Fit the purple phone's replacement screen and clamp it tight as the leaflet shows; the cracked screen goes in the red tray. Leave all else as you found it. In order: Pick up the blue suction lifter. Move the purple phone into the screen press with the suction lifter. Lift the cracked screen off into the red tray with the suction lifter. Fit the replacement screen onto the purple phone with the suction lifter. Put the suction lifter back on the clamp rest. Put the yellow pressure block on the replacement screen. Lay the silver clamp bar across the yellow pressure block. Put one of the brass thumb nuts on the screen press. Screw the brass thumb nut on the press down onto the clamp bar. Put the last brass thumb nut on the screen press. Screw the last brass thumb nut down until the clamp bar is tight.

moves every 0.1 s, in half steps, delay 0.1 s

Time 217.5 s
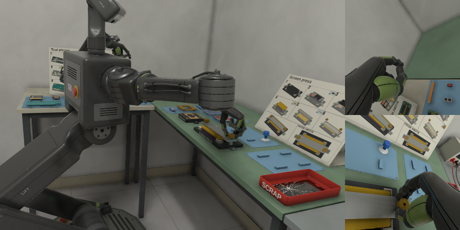C516 R564586499503600502596498471015t517534623i524561624m507568625r490543556l478542551e535528432 L432541653518594529451534420000t533422594i529390621m505460564r490463559l478462555e367566626

R494498490500616500500t497511496i499496499m500488496e535460600
R492498490500616500500t498502499i500499499m501497499e520448591
R490496492502602500500t498498500i500501500m500502500e509456572
R490496494500560502500t497496500i500503500m500504500e504478538
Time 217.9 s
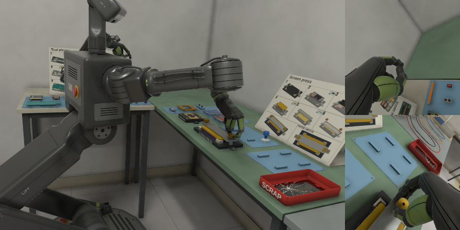C516 R564586498504600501542499409017t520533623i525562624m507569626r490543556l478542551e540520450 L433541652518594529450534420000t533422594i529390621m505460564r490463559l478462555e367566625

R490496494t497495500i499503500m500504500
R494498494498504500500
Rm499500500
Ri499498499m500499500
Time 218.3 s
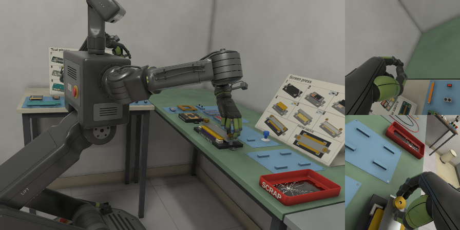C516 R563586497503600500526499403027t517528624i525568625m507573626r490543556l478542551e540519452 L432541652518594529450534420000t533422594i529390621m505460564r490463559l478462555e367566625

R500498500500486500500
R500498500498444500500i499498499
R500498498496406500500i499497499
R500498498496390500500e474502423
